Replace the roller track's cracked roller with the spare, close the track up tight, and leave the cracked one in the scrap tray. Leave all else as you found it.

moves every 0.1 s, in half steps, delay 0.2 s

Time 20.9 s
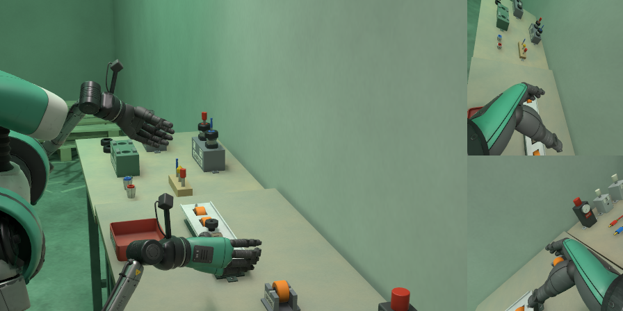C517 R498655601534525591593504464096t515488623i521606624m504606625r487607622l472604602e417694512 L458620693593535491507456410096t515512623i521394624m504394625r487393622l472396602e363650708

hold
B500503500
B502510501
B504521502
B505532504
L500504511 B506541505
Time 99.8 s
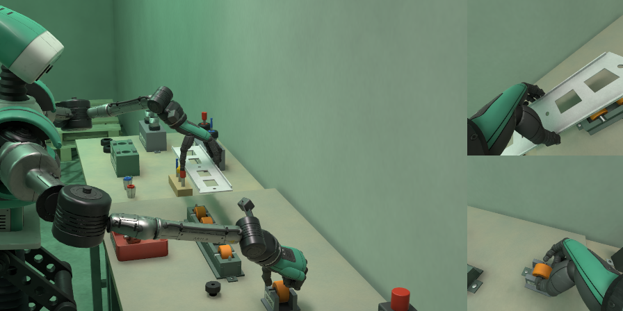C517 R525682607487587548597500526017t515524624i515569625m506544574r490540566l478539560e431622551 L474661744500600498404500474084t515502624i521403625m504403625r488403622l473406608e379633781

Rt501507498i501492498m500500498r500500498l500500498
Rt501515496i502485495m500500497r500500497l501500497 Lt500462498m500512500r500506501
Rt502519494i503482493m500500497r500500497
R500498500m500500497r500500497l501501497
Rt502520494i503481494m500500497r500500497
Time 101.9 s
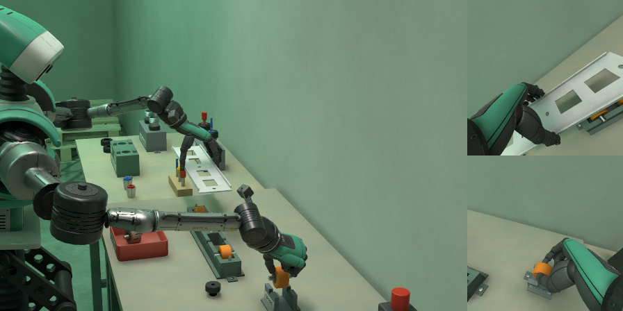C517 R525671609487586549597500526010t515529624i515565625m506545563r490543556l478542551e429619550 L474661744500600498404500474084t515503624i521404625m504403626r487403622l473406608e379633781

R452486585510500503500e496490496
R448494591510500503500 Lt501460498m500512500r500505500
R447496595510500503500
R445498594
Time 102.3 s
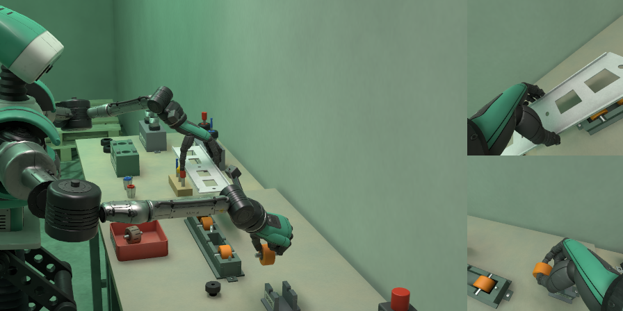C517 R515666625486583554597500526010t515529624i515565625m506545563r490543556l478542551e427617548 L474661744500600498404500474084t515503624i521404625m504403626r487403622l473406608e379633781

R443498592
R443498592496500500500
R443500594492500499500
R445504592490500497500e538502533
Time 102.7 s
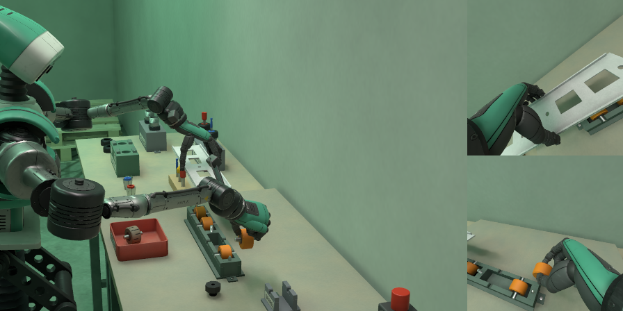C517 R504666645485581557597500526010t515529624i515565625m506545563r490543556l478542551e430618551 L474661744500600498404500474084t515502625i521404625m504403626r487403622l473406608e379633781

R448506589488500497500e541504539
R457510577490500497500e539510541
R467520564494500498500e534512536
R477526544
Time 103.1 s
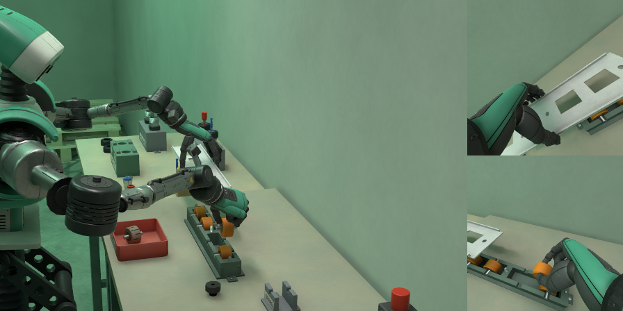C517 R493667664486585550596500526010t515529624i515565625m506545563r490543556l478542551e439619558 L474661744500600498404500474084t515502625i521404625m504403626r487403622l473406608e379632781

R488520527
R495512512t501519493
hold
hold
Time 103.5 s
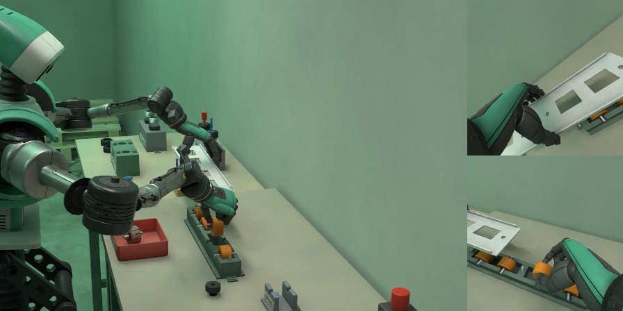C517 R489672673487586549597500526010t515529624i515565625m506545563r490543556l478542551e442621563 L474661744500600498404500474084t515502625i521404625m504403626r487403622l473406608e379633781

hold
hold
Li499524501r501506501
hold
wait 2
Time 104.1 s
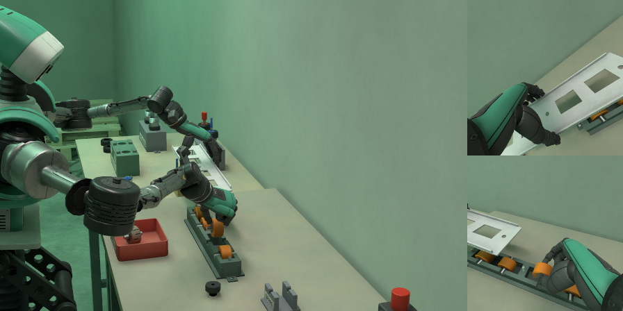C517 R489672673487586549597500526010t515529623i515565625m506545563r490543556l478542551e442621563 L474661744500600498404500474084t515503625i521404626m504403626r488403622l473406608e379633781

hold
R498500498
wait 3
R500506500
R500514502
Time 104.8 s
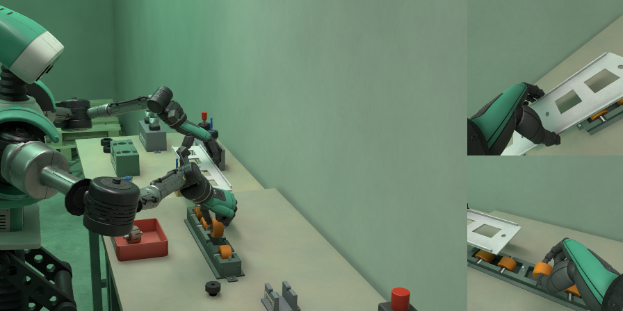C517 R489673673487586549597500526010t515529623i515565625m506545563r490543556l478542551e442621563 L474661744500600498404500474084t515503625i521404626m504403626r488403622l473406608e379633781

R498526502
R498534500
R500534500
R500528500
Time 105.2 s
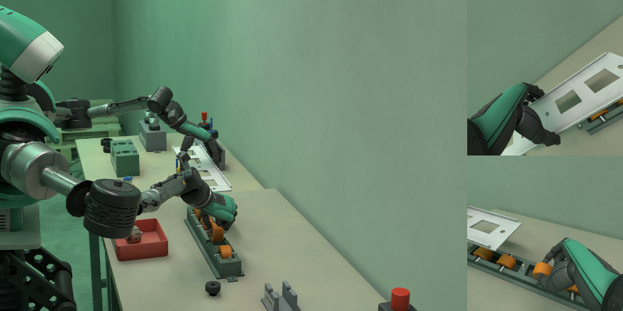C517 R489678673487586549596500526010t515529623i515565625m506545563r490543556l478542551e442624564 L474661744500600498404500474084t515503625i521404626m504403626r488403622l473406608e379633781

R500518500
R498512500t501514496i503485495
R498506500t500505499i501495499
Rt500499500i500501500
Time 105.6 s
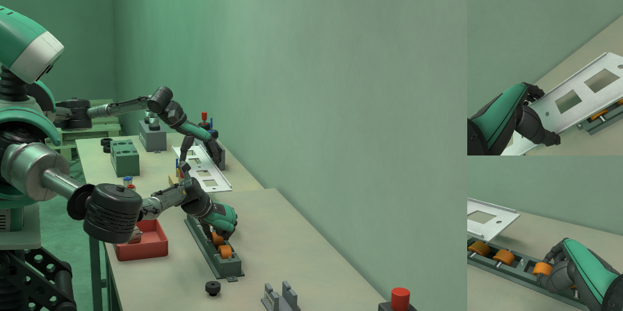C517 R489683673487586549596500526011t515529623i515565625m506545563r490543556l478542551e442626564 L474661744500600498404500474084t515503625i521404626m504403626r488403622l473406608e379633781

R500502498t500499500i499501500
Rt500498500i500502500
Rt500498500i500502500
Rt500494500i500506500m500500502r500499501l500499501
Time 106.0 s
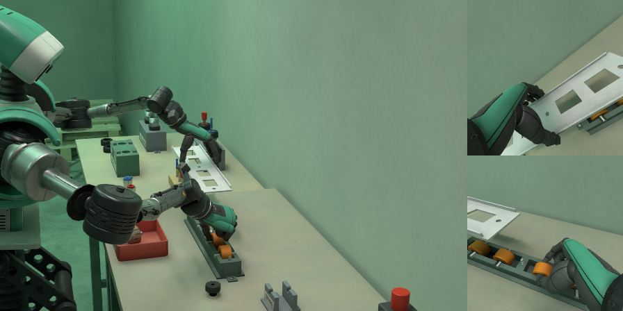C517 R489683673487586549597500526014t515527624i515567625m506545563r490543556l478542551e442626564 L474661744500600498404500474084t515503625i521404626m504403626r488403622l473406608e379633781

Rt500490500i500509500m500499506r500499502l500500503 Lt502460498r500505500
Ri500508500m500498507r500498506l500499504
Rm500499507r500499504l501498506
Rt500498501m500500505r500499506
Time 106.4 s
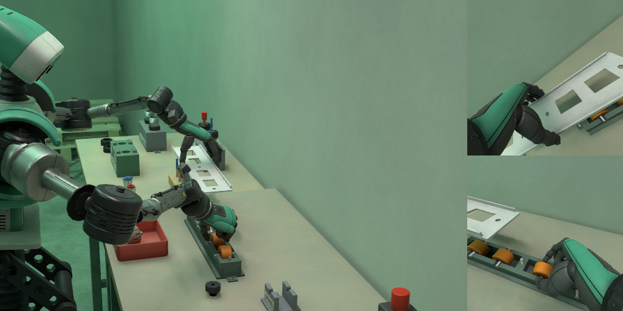C517 R489683673487586549597500526026t515519624i515575625m506544568r490542558l478541554e442626564 L474661744500600498404500474084t516503625i521404626m504403626r487404622l473406608e379633781

Rm500500504r500499505l500500502
R498498500r500499503l500500502
R498488500r500500502
R498476498r500500501
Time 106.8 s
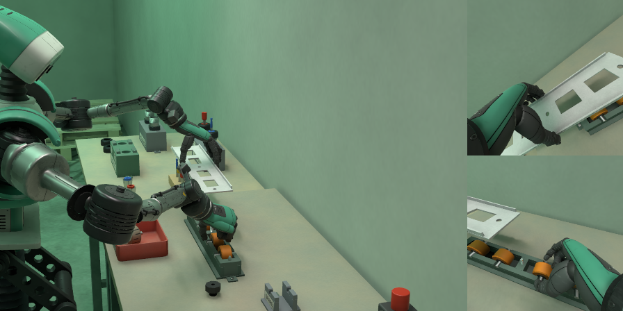C517 R489683673487586549597500526029t515516625i515577625m506543574r490540565l478540558e442626564 L474661744500600498404500474084t516503625i521404626m504404626r487404622l473406608e379633781

R500464496498498498500
R499456490496494498500l501499501 Lt500460498m501512500r500506501
R498462478494488496500
R498472466492480493500
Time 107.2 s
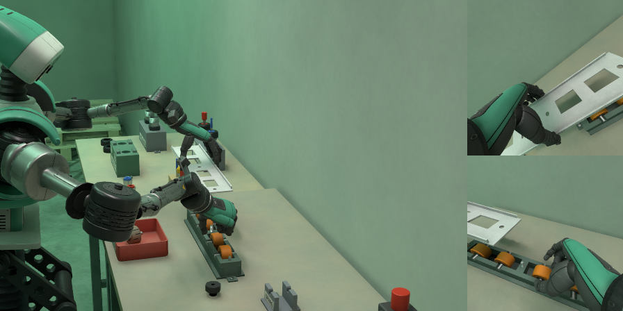C517 R489676672487587547596500528029t515517625i515577625m506543574r490540566l478539559e442623563 L474661744500600498404500474084t516503625i521404626m504404626r487404622l473406608e379633781

R497484454491472491500
R496492448489468491500
R496496446489468489500e472478468 Lr500505500
R496496446489466489500e474478472
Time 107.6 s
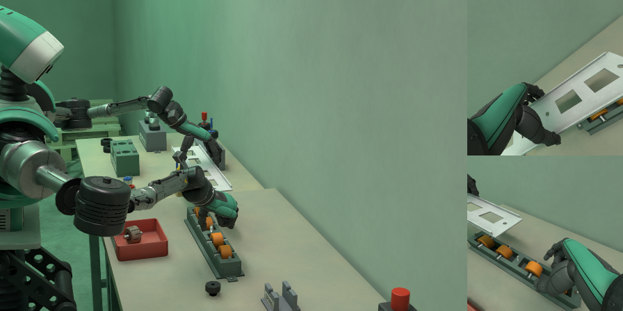C517 R488673663484591539589497545029t515517625i515577625m506543574r490540566l479539560e437619557 L474661744500600498404500474084t516503625i521404626m504404626r487404622l473406608e379633781

R496496446489466489500
R496496446489466491500
R496496446489466489500
R496496446487466489500
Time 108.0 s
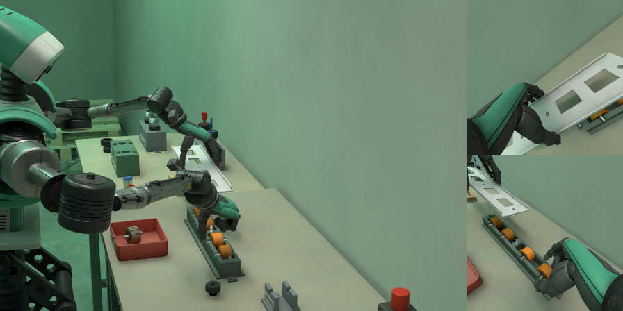C517 R487672651483595527575495565029t515517625i515577625m506543574r490540566l479539560e432615551 L474661744500600498404500474084t516503625i521404626m504404626r487404622l473406608e379633781

R494498445487466489500
R494496447489466489500 Lt499460498r501506501
R496496446489466489500
R496498446489468489500
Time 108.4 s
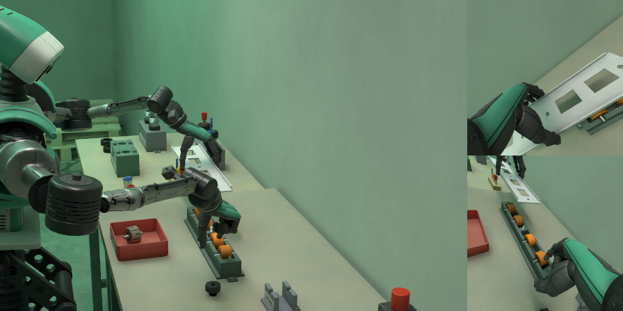C517 R486672639486598515557496582029t515517625i515577625m506543574r490540566l479539560e427615548 L474661744500600498404500474084t515503625i521404626m504404626r487404622l473406608e379633781

R498506448489468489500 Lr500505500
R500516448489468489500
R501530452491468487500
R505536458495472488500
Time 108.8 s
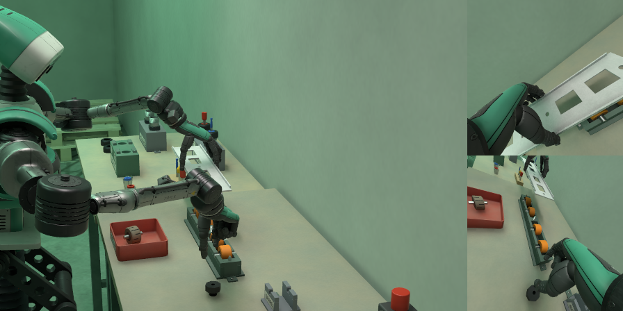C517 R486673627492600504536499593029t515517625i515577625m506543574r490540566l479539560e423614545 L474661744500600498404500474084t514503624i521404626m504404626r487403622l473406608e379633781

R504532468497480490500
R503522480498488494500
R501510492498494496500
R500502498
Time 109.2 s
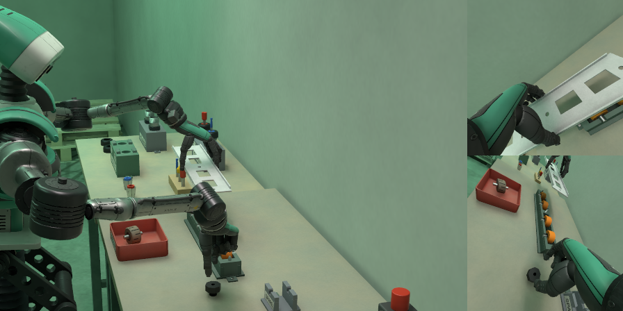C517 R487680620499600500521500598029t515517625i515577625m506543574r490540566l479539560e422615545 L474661744500600498404500474084t514503624i521404626m504404626r487403622l473406608e379633781

hold
Lt502460498m500512500r501506501
hold
hold
R500514500500498500500 L503500484
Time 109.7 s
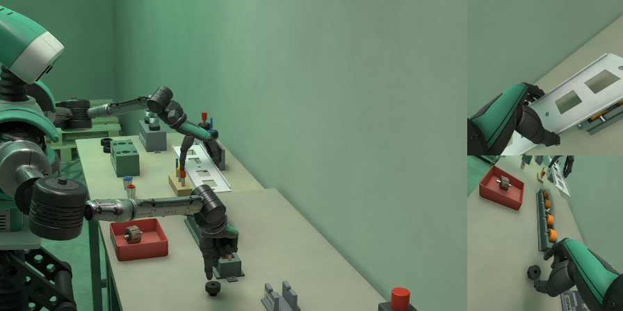C517 R487680620500600500520500598029t515517625i515577625m506543574r490540566l479539560e422615545 L474661744500600498404500474084t515503624i521404626m504404626r488403622l473406608e379633781

R500528500 L504504466
R502542500500498500500 L510508441
R502546500500498500500t500504500i500498500 L514512421
R500538500t500509500i500492500 L515516407498500498500
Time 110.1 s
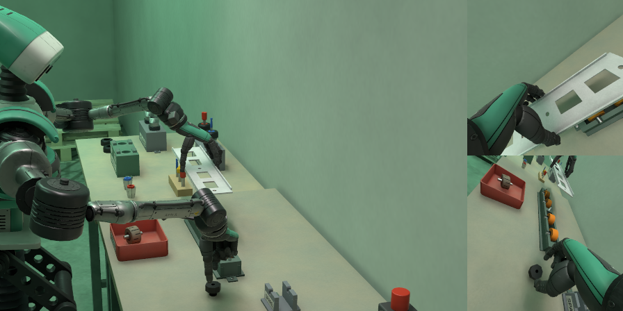C517 R488684620500600500519500598029t515517625i515577625m506543574r490540566l479539560e423617546 L475662739500600498404500473084t515503625i521404626m504404626r488404622l473406608e383635779

R498524500t500512500i500488500 L515516403498498498500e557520458
R498510500t500502499i500498500 L513516403r500505500e559518452
Rt501508498i501493498m500500499r500500499l500501498 L515516403e558518448
Rt502516496i502485496m500500497r500500497l501500497 L515518403500500498500e556518444
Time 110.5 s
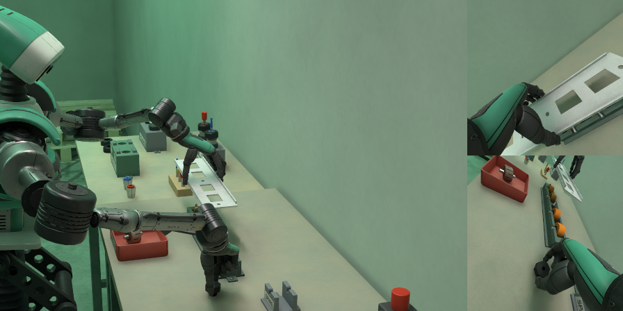C517 R488691620500600500518500598017t515525625i515570626m506543574r490540566l479539560e424618546 L478666720501600497404500473084t515503625i521404626m504404626r488404622l473406608e396640770

R500500498t502521494i503480494l501500497 L517518405
Rm500500497r500500497l501500497 L514522415
Rt501520494i502480494m500500497r500500497 L513524427
Rm500500497l500500498 L510530445
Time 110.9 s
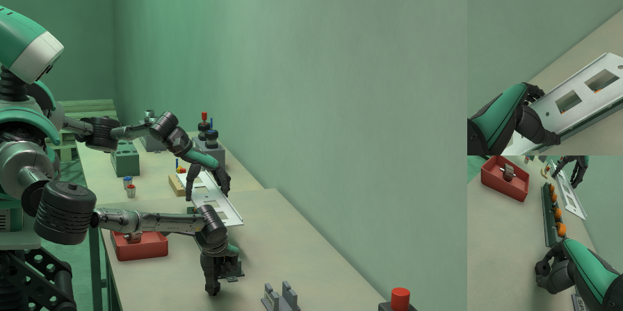C517 R488691620500600500518500598015t515526624i516569625m506543571r490540563l479539557e424618546 L482670699502600497404501472084t515503625i521404626m504404626r487404622l473406608e407643757

Rt502520494m500500497r500500497l500500498 L509532459
L506526472
Rm500500497r500501497l500501498 L505516482
L503506492
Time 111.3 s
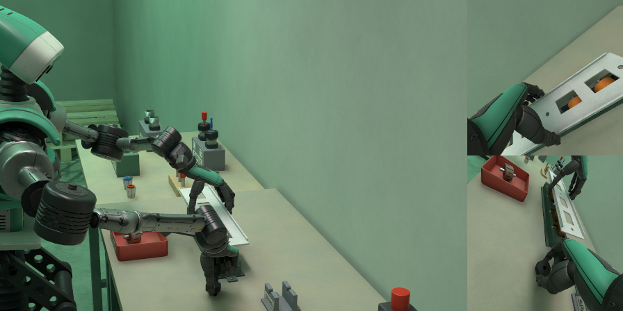C517 R488691620500600500518500598015t515527624i515569625m506543567r490540560l479539554e424618546 L484677688502600497404501472084t515503625i521404626m504404626r487404622l473406608e410647750

hold
Rm500501498r500501498l500501498
hold
hold
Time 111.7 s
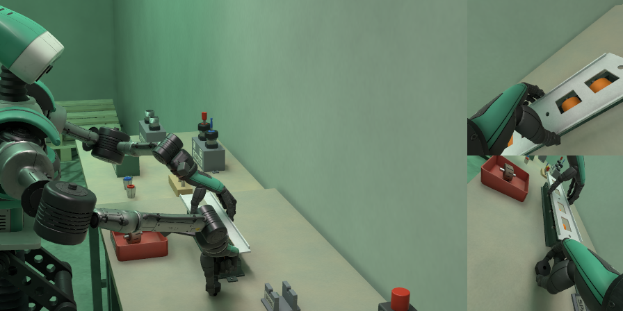C517 R488691620500600500518500598015t515527624i515569625m506544564r490541557l478541552e424618546 L485679687502600497404501473084t515503625i521404626m504404626r487404622l473406608e410647749

Rm500501499r499502499l500501500
hold
R500492500 L498500502
R500484500500498500500 L498502502
R500472500500490500500 L498506502
R498464502500482500500 L500512502
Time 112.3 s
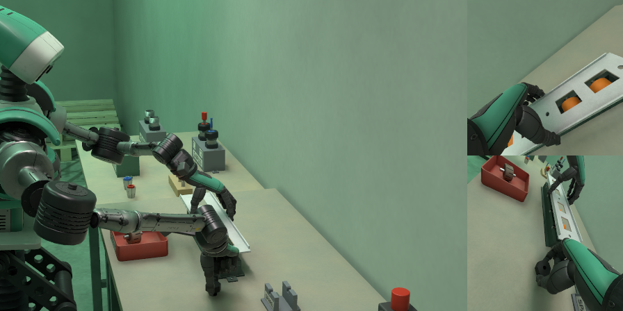C517 R488691620500600500518500598016t515527624i515569625m506545563r489543556l478542551e424618546 L485680687502600497404501473084t515503625i521404626m504404626r487404622l473406608e410647749

R500458502500474500500 L500516500500500502500
R500458500500468500500e515488509 L500516500
R500460500502464500500 L498514500
R500460500500464500500 L498512500
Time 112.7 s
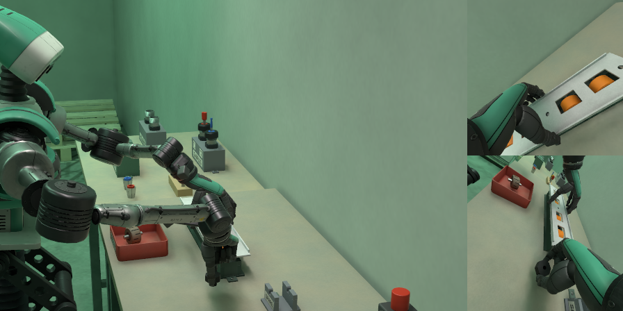C517 R488683620500600500503500600016t515527624i515569625m506545563r489543556l478542551e426616547 L485683687501600497404500473084t515503625i521404626m504404626r487404622l473406608e409648749

R498462500500464502500 L500510500
R498462502500466502500 L500506500
R500470500500474500500t501520494
R500480500500484500500
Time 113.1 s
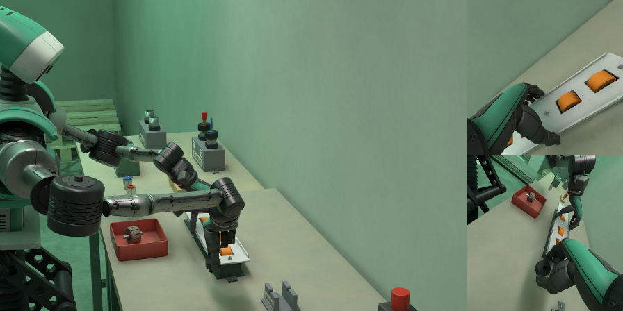C517 R488675620500600500477500597016t515527624i515569625m506545563r489543556l478542551e430615550 L485686687501600497404500473084t515503625i521404626m504404626r487404622l473406608e409649749

R500490500500492500500
hold
hold
R498500500
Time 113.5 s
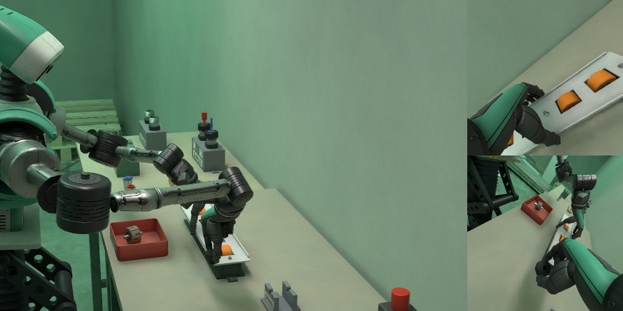C517 R488671620500600500466500594016t515527624i515569625m506545563r489543556l478542551e432615552 L485686687501600497404500473084t515503625i521404626m504404626r487404622l473406608e409650749

L500498500t500470500i500518501m500509500
Lt500490501i500506501m500503500r500501500
L500496500t500501500i500499500m500499500r500499500
Lt500501500i500499500r500498500l500499499
L498496500t500501500i500498500m500498500r500498500l500498499
L498496500t500501500i500498500m500497500r500497500l500497499
Lt500504500i500498501m500494500r500493500l500493497
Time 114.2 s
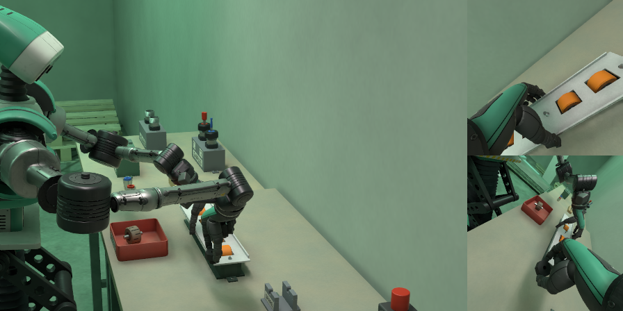C517 R488671620500600500466500594016t514527624i515569625m506545563r489543556l478542551e432615552 L485686687501600497404500473089t515506624i521402625m504402626r487402622l473408608e409649749

Lt500506499i500494499m500493500l499489495
R500498502 L500498500r500494500l499492496
R499498516500496500500 L500490500i500496499r500497500l499495497e504490504
R499498536500492500500 L498478502
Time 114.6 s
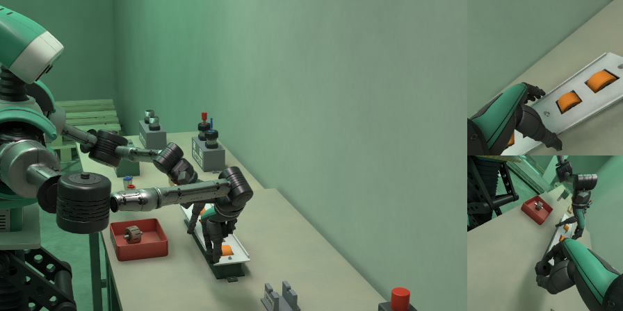C517 R488671620500600500466500594016t514527624i515569625m506545563r489543556l478542551e432615552 L485686687501600497404500473096t515511623i521396625m504395626r487394622l472398604e409649749

R500500564500486500500 L493462514496500498500
R498500588500482500500 L486452529492500497500
R497498604500478500500e556502562 L476450554486500497500
R496496610500478500500e557500572 L467456576480500497500
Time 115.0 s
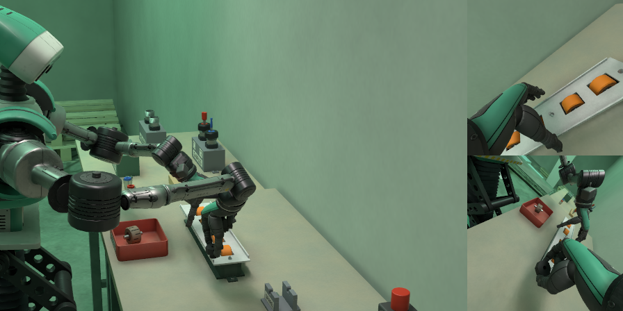C517 R488671632500600500458500591016t514527624i515569625m506545563r489543556l478542551e439616559 L483678690503600494404501473096t515512623i521395624m504394626r487393622l473399604e408647753

R498496612500478498500e555502580 L460460591474502494500
R496498612500478498500e552506590 L457460597472502492500
R496498612500476500500e544504593 L457462599472502492500
R496498610500478500500e539504601 L457462599472502494500
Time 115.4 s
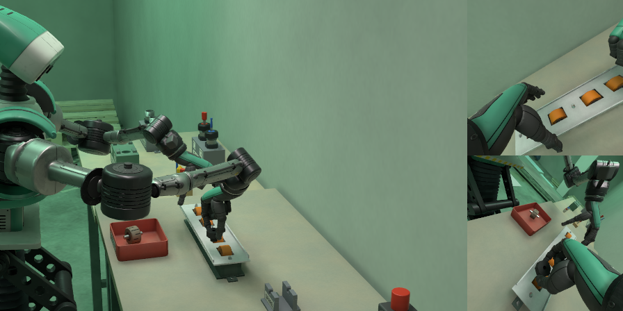C517 R487671656500600500443500582016t514527624i515569625m506545563r489543556l478542551e451617576 L476669707507597477404501473096t515512623i521395624m504394626r487393622l473399604e391645770

R497500602500480498500e529504598 L457464599472500494500
R496500592502482498500e520504590 L457464599474500494500
R493504574502488500500e511504571 L455464597474502494500
R492508554e507504551 L455464595472502494500
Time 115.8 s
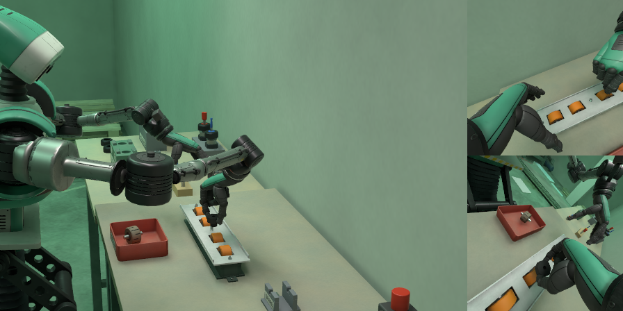C517 R487671678500600499431500573016t514527624i515569625m506545563r489543556l478542551e458618597 L467661727512590459404500473096t515512623i521395624m504394626r487393622l473399604e366634784

R494508534500498498500 L458464591472502494500
R495506518 L462468586476502494500
R497504508 L471474566482500497500
R500500502 L481482543488500497500
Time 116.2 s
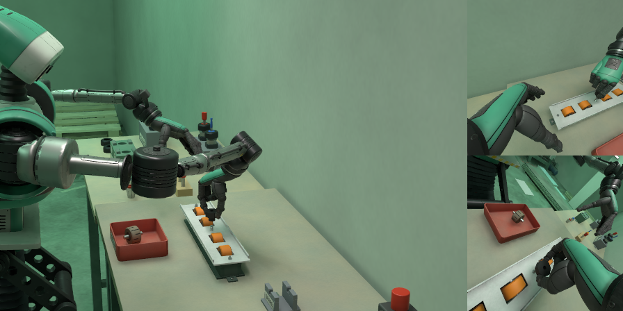C517 R485673686500600499429500571016t514527624i515569625m506545563r489543556l478542551e458618605 L458653746515581443403500475096t515512623i521395624m504394626r487393622l473399604e344613787

L491492519492500499500
hold
hold
hold
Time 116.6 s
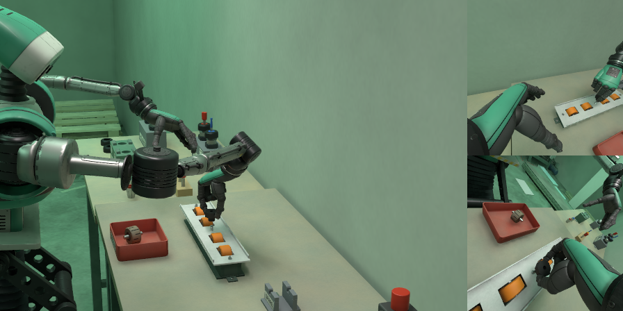C517 R485673687500600500429500571016t514527624i515569625m506545563r489543556l478542551e458619605 L455651752516577438403500474096t515512623i521395624m504394626r487393622l473399604e340606786

R500502498
R500506496
R500510496
R500514496
R500514498
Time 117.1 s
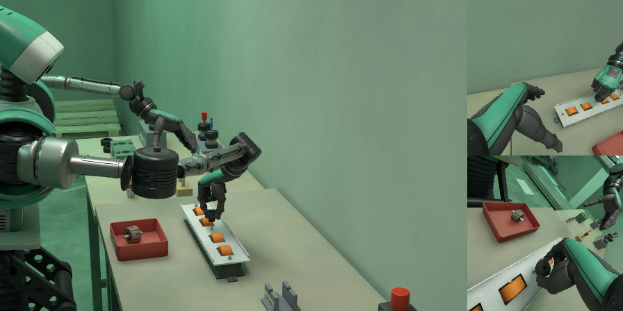C517 R485674686500600500429500571016t514527624i515569625m506545563r489543556l478542551e458619605 L455651752516577438403500474096t515512623i521395624m504394626r487393622l473399604e341606786

R500512498
R500508500
R500506500
hold
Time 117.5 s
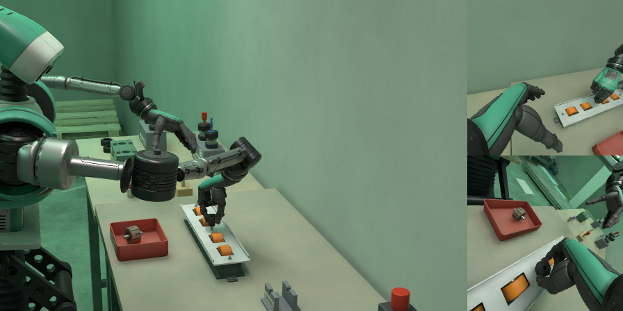C517 R486677686500600500429500571016t514527624i515569625m506545563r489543556l478542551e458621605 L455651751516577438403500474096t515512623i521395624m504394626r487393622l473399604e341606786

hold
Rt501519494i504479494
hold
R500500500
